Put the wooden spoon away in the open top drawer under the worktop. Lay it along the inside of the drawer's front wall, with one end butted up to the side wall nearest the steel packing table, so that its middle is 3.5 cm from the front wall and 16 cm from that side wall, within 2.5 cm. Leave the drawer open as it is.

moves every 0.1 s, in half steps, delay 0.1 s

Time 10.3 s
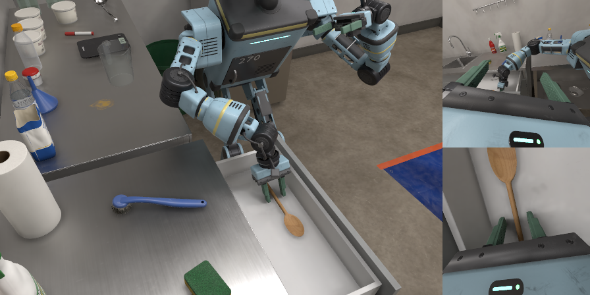C544 R541724424521594474408510462044e464650473 L582623508417507445452541578110e652688561

R500500500500500500460
R500500500500500500464
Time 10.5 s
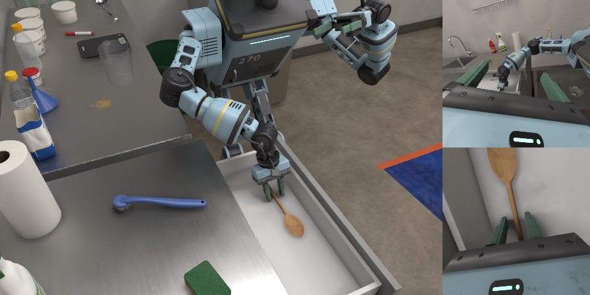C544 R541724424521594474408510462029e464650473 L582623508417507445452541578110e652688561

hold
hold
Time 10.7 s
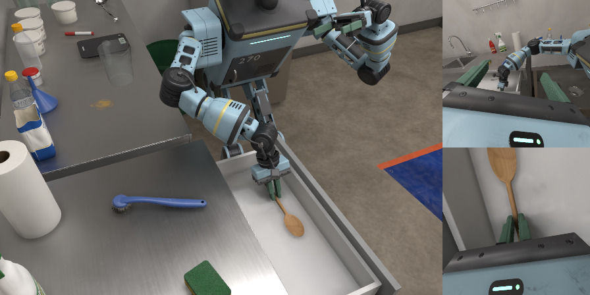C544 R541724424521594474408510462010e464650473 L582623508417507445452541578110e652688561

hold
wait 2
R500484500500500498500
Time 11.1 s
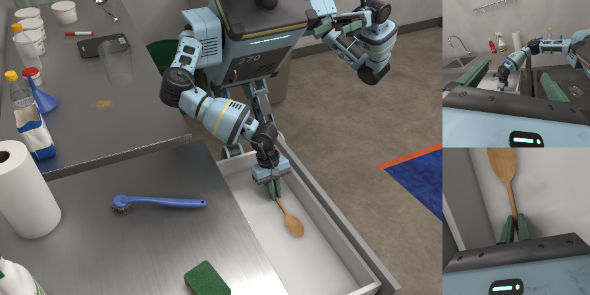C544 R541724424521594474408510462010e464650473 L582623508417507445452541578110e652688561

R503468497501500498500
R510456491502500493500
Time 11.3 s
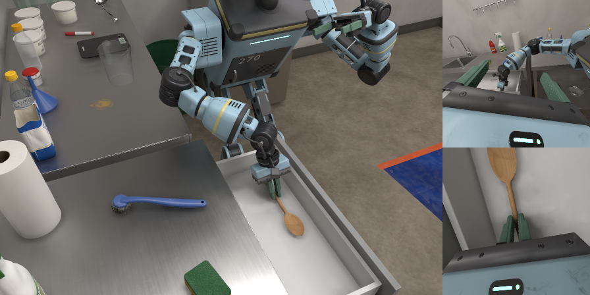C544 R541722424522594474408511462010e464649473 L582623508417507445452541578110e652688561

R519460491504498491500
R522490499503500489500
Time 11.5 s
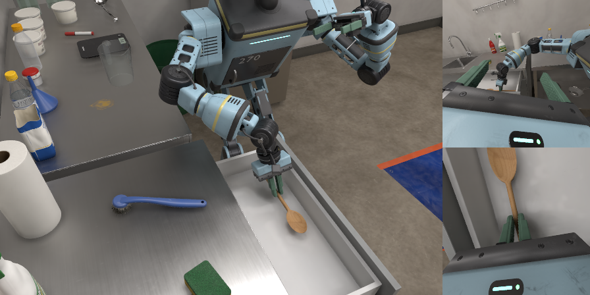C544 R542717423525594475408514462010e464648473 L582623508417507445452541578110e652688561

R523522509504500491500
R515536513502500493500
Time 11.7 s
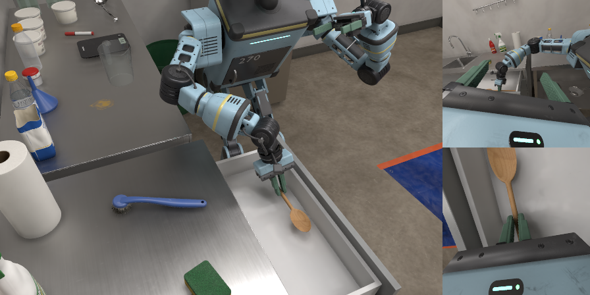C544 R545717423528593476409518463010e464647473 L582623508417507445452541578110e652688561

R509530512
R505522511
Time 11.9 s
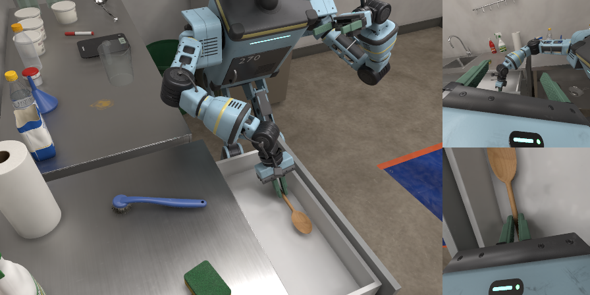C544 R546721424530593477410520463010e465650473 L582623508417507445452541578110e652688561

R504516509
R503508505
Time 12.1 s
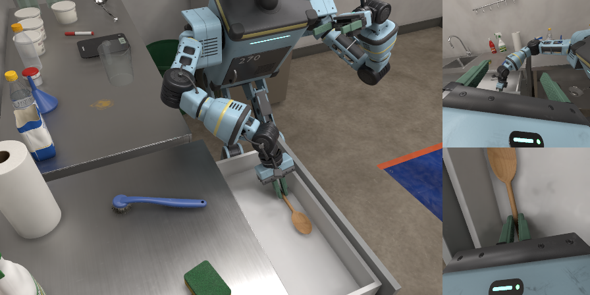C544 R547723425530592477409520463010e465651473 L582623508417507445452541578110e652688561

hold
hold
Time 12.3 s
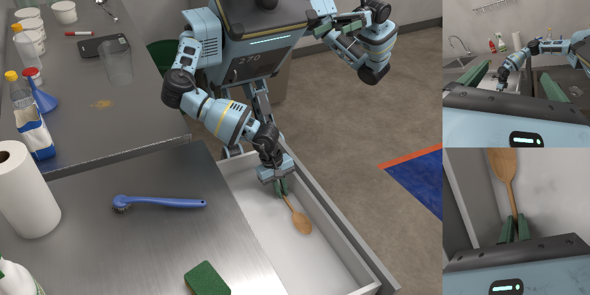C544 R547724426530592477410520463010e465651473 L582623508417507445452541578110e652688561

R500498500502500500518
R500496500e496506501
hold
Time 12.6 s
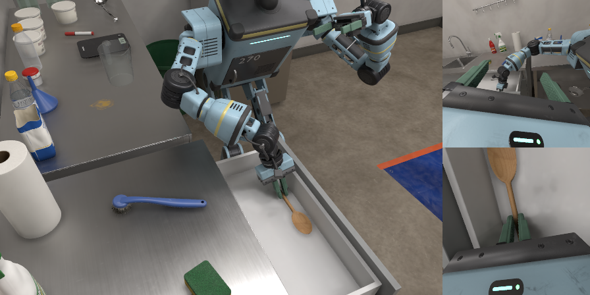C544 R547723426530593478410521463011e465651473 L582623508417507445452541578110e652688561

hold
hold
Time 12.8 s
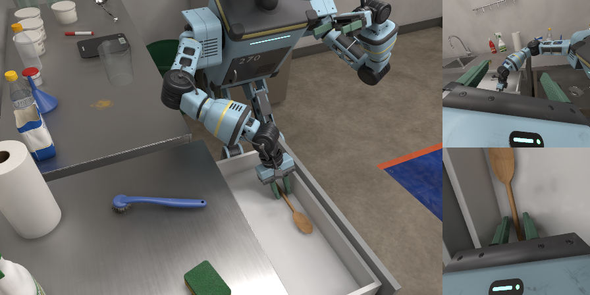C544 R547723426531593478410521463028e465652473 L582623508417507445452541578110e652688561

hold
hold
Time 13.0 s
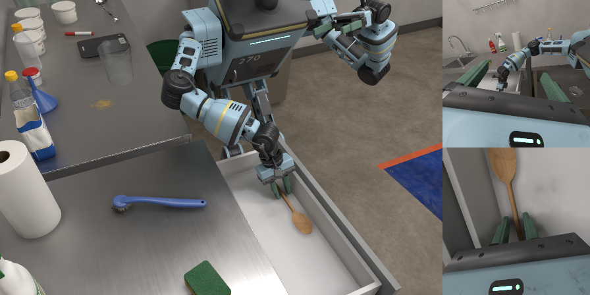C544 R547723426531593478410521463028e465652473 L582623508417507445452541578110e652688561

R496482499
R492458500
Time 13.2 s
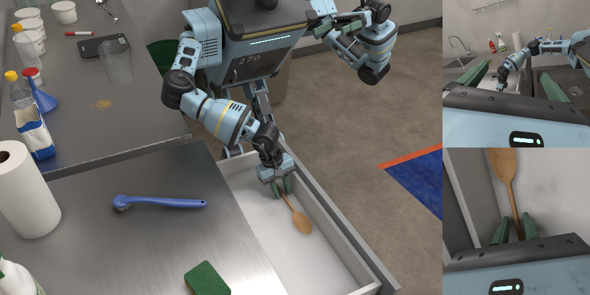C544 R547723426531593478410521463028e465652473 L582623508417507445452541578110e652688561

R486434501499500502500
R477420506498500509500
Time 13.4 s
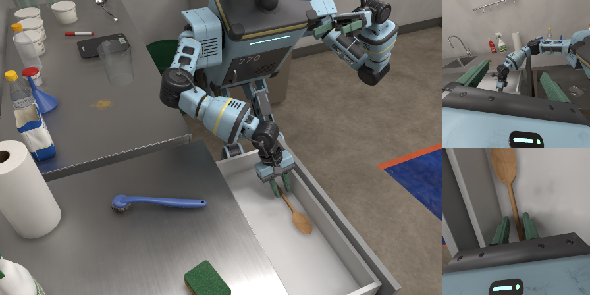C544 R546719426531593478410521463028e464649473 L582623508417507445452541578110e652688561

R469410508497500513500e477454508
R462410511497500515500
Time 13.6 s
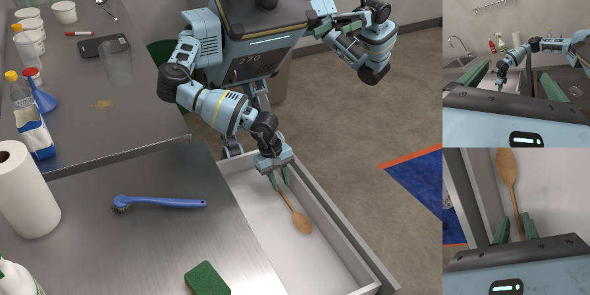C544 R544710426528593477409518463028e462644474 L582623508417507445452541578110e652688561

R460414512497500515500
R462422513497498515500
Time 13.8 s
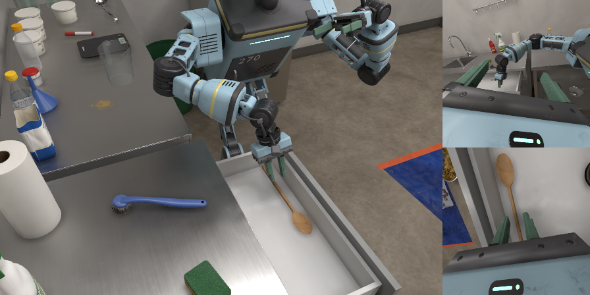C544 R540700427523594476408513462028e459640475 L582623508417507445452541578110e652688561

R468438512499498513500
R477458508498500509500
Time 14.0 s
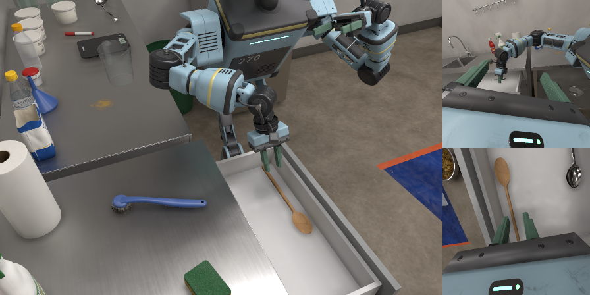C544 R536692429518595475408508462028e457634476 L582623508417507445452541578110e652688561

R487480505
R496494501
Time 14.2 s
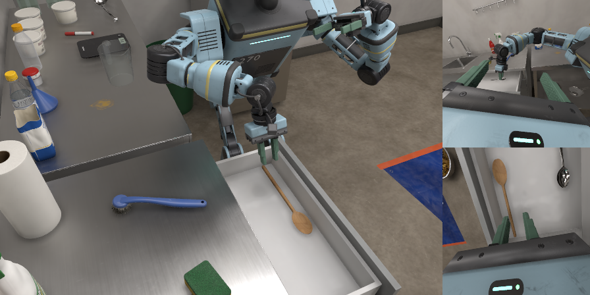C544 R533687430515595474408504461028e456631477 L582623508417507445452541578110e652688561

hold
hold
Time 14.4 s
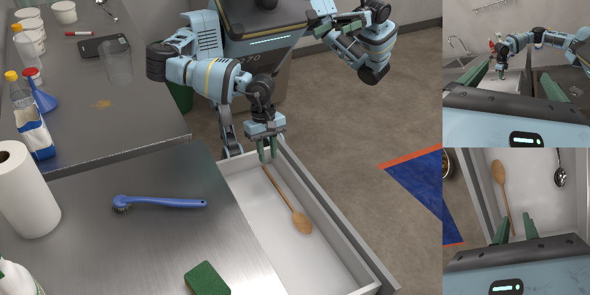C544 R532686430515595474408504462028e455631477 L582623508417507445452541578110e652688561

R500500500
hold
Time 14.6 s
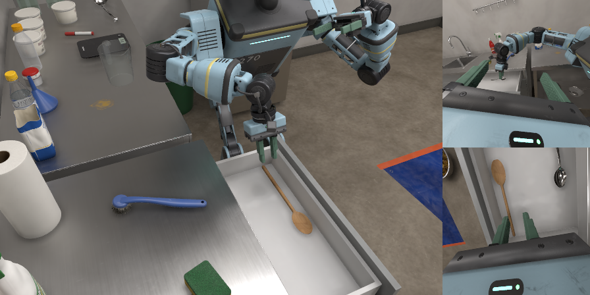C544 R533686430515595474408504462028e455631477 L582623508417507445452541578110e652688561

hold
hold
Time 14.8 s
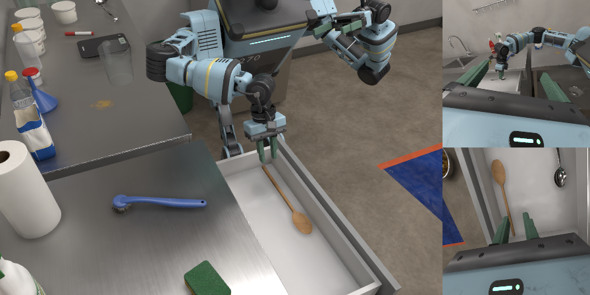C544 R533686430515595474408504462028e455631477 L582623508417507445452541578110e652688561

hold
hold
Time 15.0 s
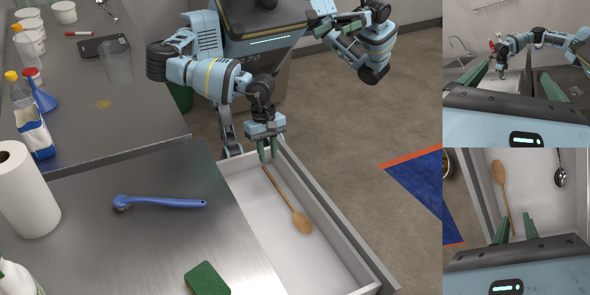C544 R533686430515595474408504462028e455631477 L582623508417507445452541578110e652688561

hold
hold
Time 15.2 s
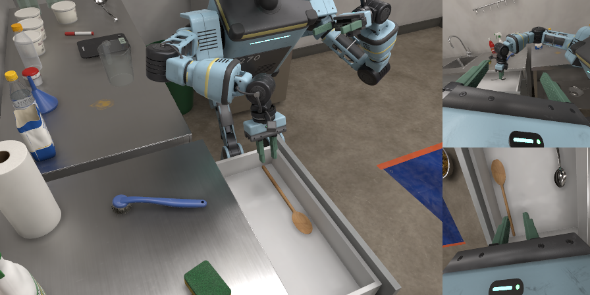C544 R533686430515595474408504462028e455631477 L582623508417507445452541578110e652688561

done
